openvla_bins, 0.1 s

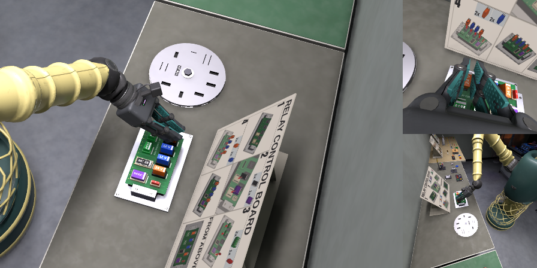R -71 -5 1390, 67 53 52, -27 83 -50, 12. Camera 1296, 8 -49 -87

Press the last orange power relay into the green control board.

128 129 129 128 128 128 0
